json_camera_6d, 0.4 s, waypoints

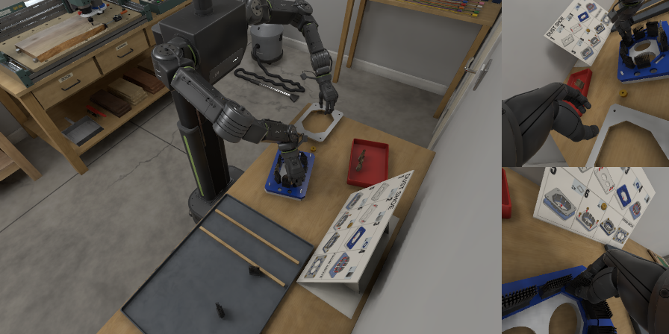R 184 55 1191, 9 61 79, 32 73 -60, 5, tips 12 28 105, 20 44 106, 5 47 105, -8 36 47, -18 35 43. L 317 -250 1308, 5 63 77, -40 -70 60, 30, tips 13 -18 105, 20 -61 105, 6 -61 105, -9 -33 56, -18 -32 50. Base. Camera 1873, -5 -63 -78
{"right": {"position": [0.184, 0.055, 1.191], "rotation": [0.944, -0.302, 0.133, 0.319, 0.731, -0.603], "gripper": 0.005, "thumb": [0.012, 0.028, 0.105], "index": [0.020, 0.044, 0.106], "middle": [0.005, 0.047, 0.105], "ring": [-0.008, 0.036, 0.047], "little": [-0.018, 0.035, 0.043]}, "left": {"position": [0.317, -0.250, 1.308], "rotation": [-0.917, 0.336, -0.215, -0.395, -0.698, 0.597], "gripper": 0.030, "thumb": [0.013, -0.018, 0.105], "index": [0.020, -0.061, 0.105], "middle": [0.006, -0.061, 0.105], "ring": [-0.009, -0.033, 0.056], "little": [-0.018, -0.032, 0.050]}, "base": [0.000, 0.000, 0.000]}

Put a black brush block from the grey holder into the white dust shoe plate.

{"right": {"position": [0.184, 0.056, 1.191], "rotation": [0.944, -0.303, 0.132, 0.319, 0.731, -0.603], "gripper": 0.006, "thumb": [0.012, 0.027, 0.105], "index": [0.020, 0.045, 0.106], "middle": [0.005, 0.049, 0.106], "ring": [-0.008, 0.036, 0.047], "little": [-0.018, 0.035, 0.043]}, "left": {"position": [0.317, -0.250, 1.308], "rotation": [-0.917, 0.336, -0.214, -0.396, -0.698, 0.596], "gripper": 0.030, "thumb": [0.013, -0.018, 0.105], "index": [0.020, -0.061, 0.105], "middle": [0.006, -0.061, 0.105], "ring": [-0.009, -0.034, 0.055], "little": [-0.018, -0.032, 0.050]}, "base": [0.000, 0.000, 0.000]}
